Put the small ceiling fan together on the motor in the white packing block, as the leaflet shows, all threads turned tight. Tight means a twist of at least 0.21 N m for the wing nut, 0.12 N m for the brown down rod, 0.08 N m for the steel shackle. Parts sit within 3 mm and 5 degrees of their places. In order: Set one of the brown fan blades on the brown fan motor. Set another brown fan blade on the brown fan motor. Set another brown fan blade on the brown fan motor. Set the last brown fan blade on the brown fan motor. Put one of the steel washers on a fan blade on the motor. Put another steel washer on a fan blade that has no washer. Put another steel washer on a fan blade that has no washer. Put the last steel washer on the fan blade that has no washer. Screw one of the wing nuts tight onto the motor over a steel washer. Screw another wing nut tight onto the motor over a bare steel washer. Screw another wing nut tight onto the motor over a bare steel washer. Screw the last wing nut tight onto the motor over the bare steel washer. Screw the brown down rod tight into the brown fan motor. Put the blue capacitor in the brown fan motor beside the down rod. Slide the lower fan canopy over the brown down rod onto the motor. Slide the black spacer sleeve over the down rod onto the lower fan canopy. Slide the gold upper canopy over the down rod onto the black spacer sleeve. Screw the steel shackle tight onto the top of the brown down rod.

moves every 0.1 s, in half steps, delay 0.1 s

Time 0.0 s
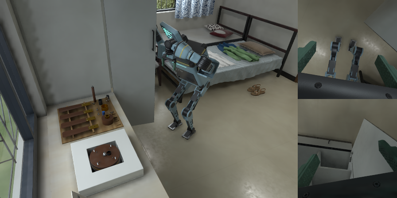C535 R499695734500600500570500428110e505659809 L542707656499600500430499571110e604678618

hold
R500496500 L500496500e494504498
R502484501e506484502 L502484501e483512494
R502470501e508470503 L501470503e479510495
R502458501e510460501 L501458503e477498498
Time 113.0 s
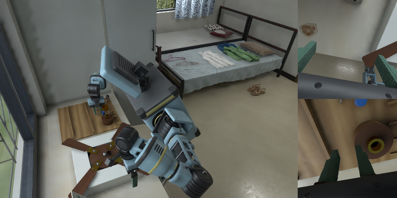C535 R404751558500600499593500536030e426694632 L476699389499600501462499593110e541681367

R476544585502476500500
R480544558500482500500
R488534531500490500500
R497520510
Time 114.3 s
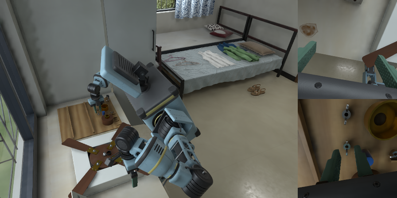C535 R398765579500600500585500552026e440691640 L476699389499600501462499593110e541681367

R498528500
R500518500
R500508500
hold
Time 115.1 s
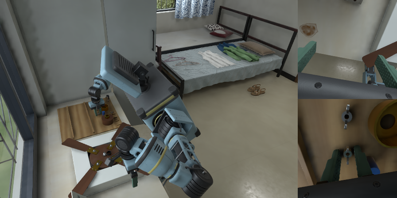C535 R398771578499600500586500551018e438693640 L476699389499600501462499593110e541681367

hold
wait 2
R502486500
R505468497500498498500
R511446479500488500500
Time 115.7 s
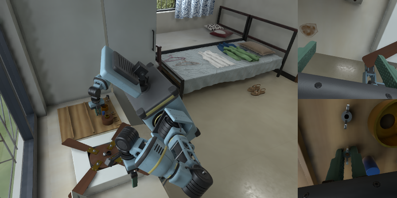C535 R398770579500600500586500551013e438692640 L476699389499600501462499593110e541681367

R520432456500472500500
R527438425500454498500
R533454400500438498500e424518453
R531470383500430500500
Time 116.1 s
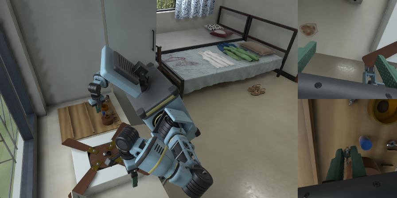C535 R402757569500600500574500568013e434693638 L476699389499600501462499593110e541681367

R528478377500428500500
R532484377500430500500
R538484378500430500500
R549484382500430500500e418512371
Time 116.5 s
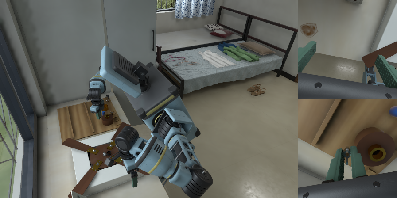C535 R409752542500600501529499596013e413698619 L476699389499600500462499593110e541681367

R559484385500428500500e430506367
R564486390500426500500e443500360
R566486390498426498500
R561484388500426498500
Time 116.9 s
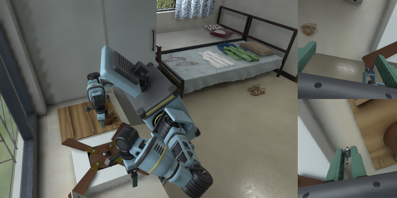C535 R421749517500600501474499597013e397700589 L476699389499600500462499593110e541681367

R553484382500426500500
R549486386498430500500
R544490393498436500500
R532498420498452500500
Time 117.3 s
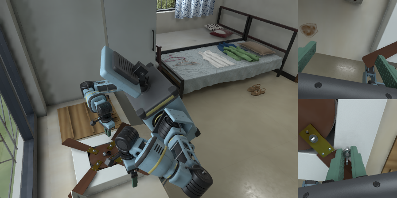C535 R434745492500600501427499568013e394699556 L476699389499600500462499593110e541681367

R520506448498468500500
R507510477498484500500
R503510494
R500506500
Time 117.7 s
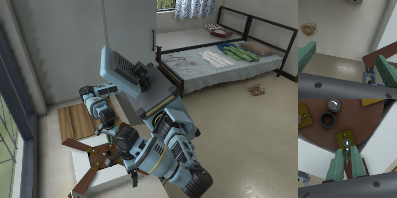C535 R439746479500600500411499546013e397699542 L476699389499600501462499593110e541681367

hold
hold
R500502500
R498506500
R498508498
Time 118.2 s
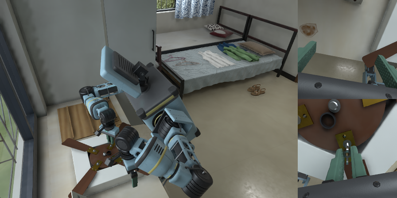C535 R439747479500600500411500546013e397700543 L476699389499600501462499593110e541681367

R499510496
R499510496
R498510498
R500510500
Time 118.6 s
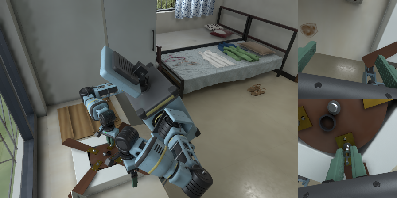C535 R438749478500600500411500546013e397701542 L476699389499600501462499593110e541681367

R500510500
R500508500
R500510500
R500510500
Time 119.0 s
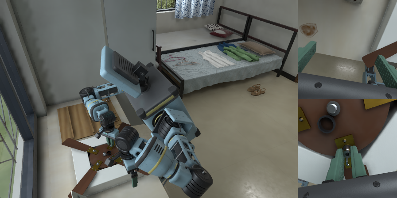C535 R438751478499600500411500546013e397702543 L476699389499600501462499593110e541681367

R500510500
R500506500
hold
hold
R500508500500544500500e502504498
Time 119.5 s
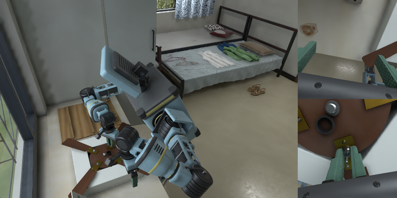C535 R438752478499600500411500546013e397703543 L476699389499600501462499593110e541681367

R500508500500590500500e502508500
R500508500500606500500
R500508500500606500500
R500506500500608500500
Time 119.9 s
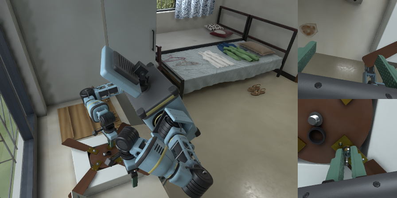C535 R438752478500600500446500584013e397704543 L476699389499600501462499593110e541681367

R500506500500602502525
R500506500500564502500
R500504500500522500500
hold
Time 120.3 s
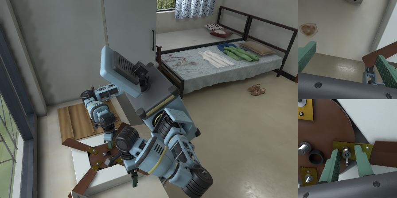C535 R438753478500600500510500599035e398707543 L476699389499600501462499593110e541681367

R498500500
R493492505
R488482512
R479486519498500500500
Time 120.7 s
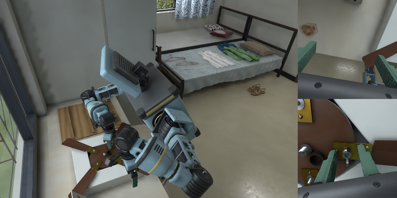C535 R438752479500600501511499599038e398707543 L476699389499600501462499593110e541681367

R475494523
R482500526
R494500527
R508500527
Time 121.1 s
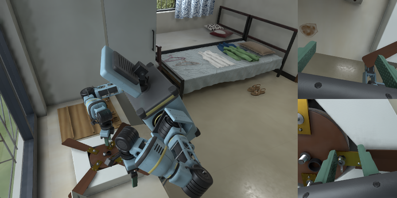C535 R433750484500600499512501599038e396706550 L476699389499600501462499593110e541681367

R520502527
R534502519
R540500506e503498480
R539500494e503482468
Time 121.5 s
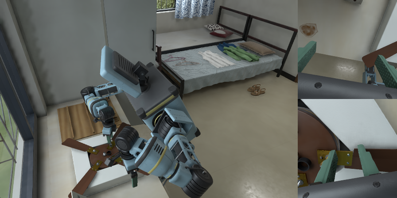C535 R437751489500600499512501599039e396707553 L476699389499600501462499593110e541681367

R535500483e501472464
R522500475e505480464
R511500469e507492469
R496500469
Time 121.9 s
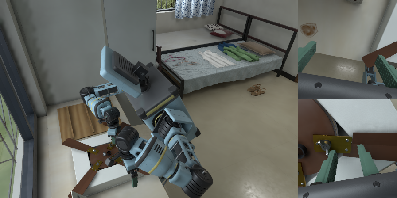C535 R444751485500600500512500599038e396703545 L476699389499600501462499593110e541681367

R482500473
R470500482500500500500
R463500493
R459500504
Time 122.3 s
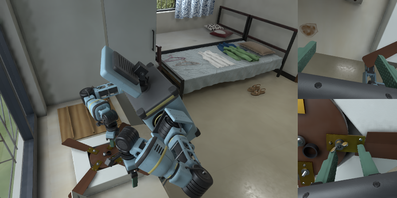C535 R441751480501600500511500599038e397702543 L476699389499600501462499593110e541681367

R460500512
R473500522
R486500530
R502500531
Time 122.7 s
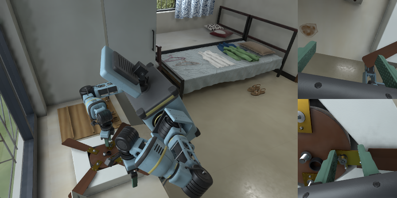C535 R433751483501600500511500599038e395702549 L476699389499600501462499593110e541681367

R516502529
R527502522
R536500513
R540500500
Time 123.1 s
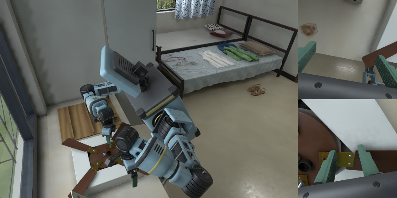C535 R436751488500600500512500599038e395703553 L476699389499600501462499593110e541681367

R540500490
R529500478
R516502470
R503502468
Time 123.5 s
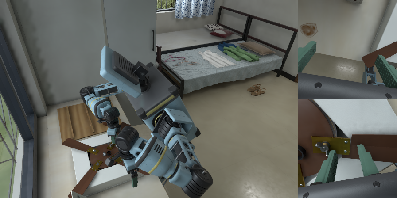C535 R444751486500600500512500599038e396703546 L476699389499600501462499593110e541681367

R490500470
R477500478
R466500487
R460500498
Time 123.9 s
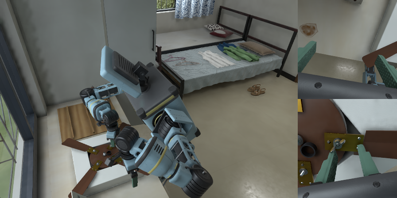C535 R442751480501600500511500599038e397703542 L476699389499600501462499593110e541681367

R458500508
R467500519
R478500527
R494500529
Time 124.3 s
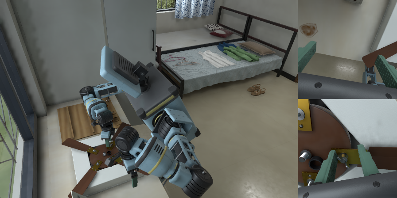C535 R434751482501600500511500599038e396703548 L476699389499600501462499593110e541681367

R508500529
R520500527e499496510
R532500519e500496498
R538500505
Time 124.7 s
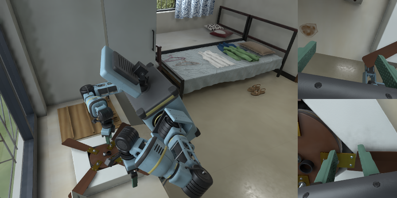C535 R435751488500600500512500599038e395703553 L476699389499600501462499593110e541681367

R541502494
R537502483
R524500475
R509500469
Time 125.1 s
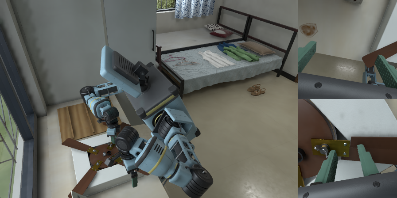C535 R443751487500600500512500599038e396703547 L476699389499600501462499593110e541681367

R496500469
R484500473
R471500480
R463500491
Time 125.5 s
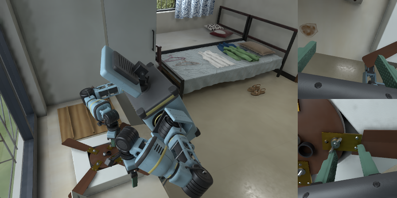C535 R443751481500600500511500599038e397703543 L476699389499600501462499593110e541681367

R459500502
R462500515
R470500524
R486500528
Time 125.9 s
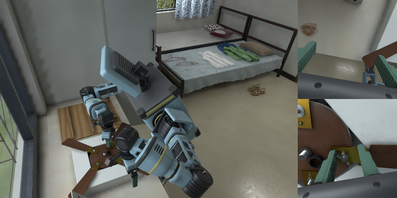C535 R435751481501600500512500599038e396703547 L476699389499600501462499593110e541681367

R500500530
R516500529
R527500524
R536502513
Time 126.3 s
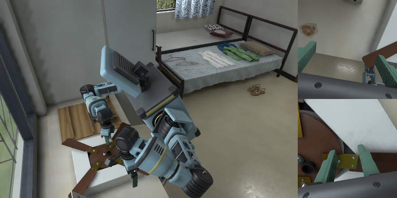C535 R434751487500600500512500599039e395703553 L476699389499600501462499593110e541681367

R540502500
R538500487
R529498480
R516492488
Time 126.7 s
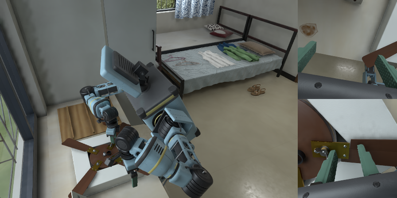C535 R442751488500600500512500599038e396704548 L476699389499600501462499593110e541681367

R505484497500500500490
R495480493
R484482482500500500481
R473492466
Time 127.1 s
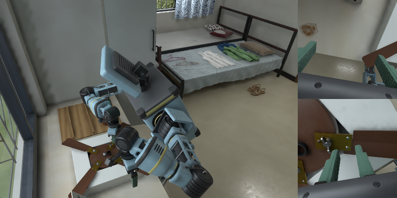C535 R444748486500600500512500599028e396702545 L476699389499600501462499593110e541681367

R466502457500500498497
R478512471e501498490
R493518491
R500512500
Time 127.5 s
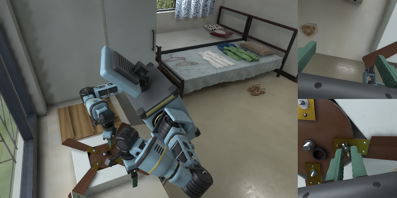C535 R438749478501600500512499599014e397701543 L476699389499600501462499593110e541681367

hold
hold
R498500500500500502486
hold
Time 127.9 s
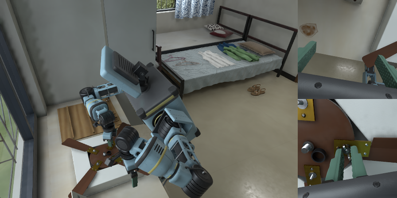C535 R438750478501600500512500599014e397702543 L476699389499600501462499593110e541681367

R500500500
hold
hold
hold
R500500500500542500500
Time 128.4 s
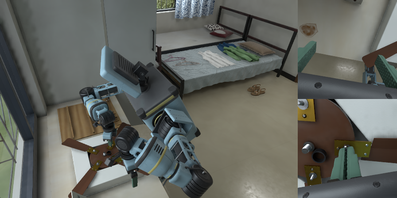C535 R438750478500600500512500599003e397702543 L476699389499600501462499593110e541681367

R500500500498586500500
R500500500498602500500
R500500500500604500500
R500500500500604500500
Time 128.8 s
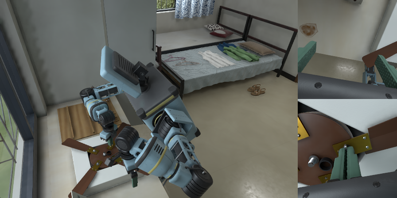C535 R438750478500600499559500581003e397704543 L476699389499600501462499593110e541681367

R500500500498604502500
R500500500498604502500e500498500
R500500500500602500500e496476499
R500500500498602500500
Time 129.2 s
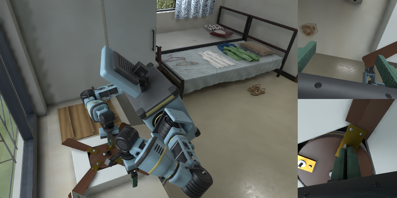C535 R438750478500600500599500516003e398706543 L476699389499600501462499593110e541681367

R500500500498602502500
R500500500498588502500e502506498
R500500500498570500500
R500500500500552500500
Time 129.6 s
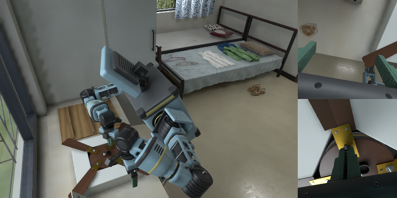C535 R438750478500600500584500446003e397705543 L476699389499600501462499593110e541681367

R500500500500538502500
R500500500500528502500
R500500500500518500500
R500500500500510500500
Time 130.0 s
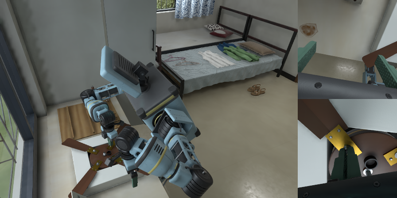C535 R438750478500600500564500423003e398706543 L476699389499600501462499593110e541681367

hold
hold
R500500500500502500523
hold
